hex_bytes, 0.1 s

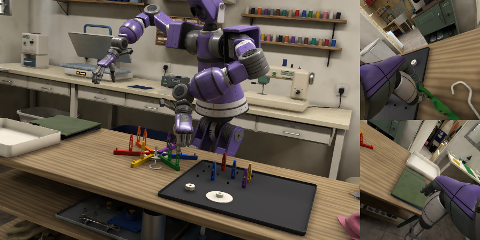R -360 267 1964, 0 100 0, -56 0 -83, 96, tips 15 -12 123, 21 106 124, 4 106 125, -13 107 122. L 31 414 1336, 0 100 -5, -13 5 99, 5, tips 14 -31 124, 16 -57 126, 7 -44 63, -10 -38 59. Base. Camera 489, 2 22 98, 100 -9 0

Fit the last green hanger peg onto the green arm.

8008008008008008000008008008008008008008008008008008008007FD7F7774800800800D0680084680D7FF7AE7FF80080D8268007F3826800800800
